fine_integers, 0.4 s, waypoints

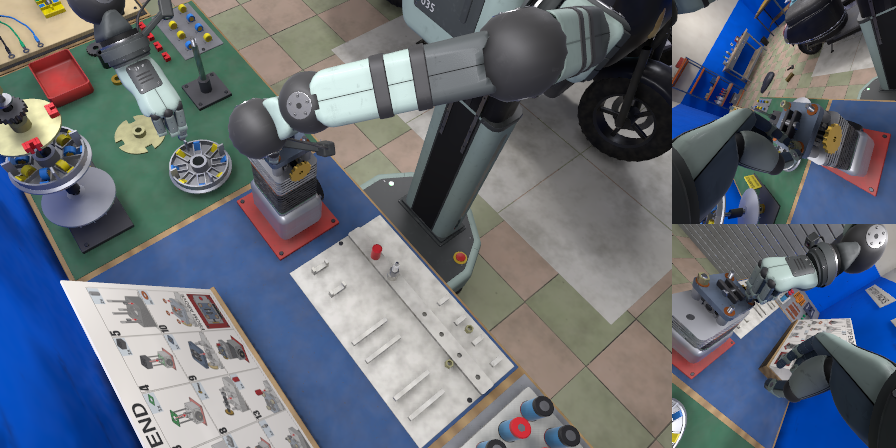R 615 -76 294, -1 0 -100, -1 100 0, 11, tips 13 23 104, 13 56 106, 5 37 63, -8 34 56. L 509 29 261, 1 0 -100, 46 89 0, 2, tips 15 -29 104, 13 -50 105, 6 -38 53, -8 -36 47. Base. Camera 723 452 880, -31 -37 -88, -80 59 4
61496,-7616,29410,104,-31336,-10,1070,1272,2289,10445,1269,5556,10578,540,3682,6257,-811,3361,5564,50861,2880,26085,7474,30424,-32,214,1495,-2908,10373,1313,-4968,10524,558,-3796,5269,-825,-3571,4720,0,0,0

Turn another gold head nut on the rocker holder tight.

61377,-7777,29410,105,-31339,8,1065,1257,2288,10445,1271,5609,10559,536,3688,6273,-811,3346,5526,50581,2839,26085,19390,24664,13,0,1339,-3670,10138,1450,-3885,10176,556,-3796,5257,-822,-3437,4786,8,34,10
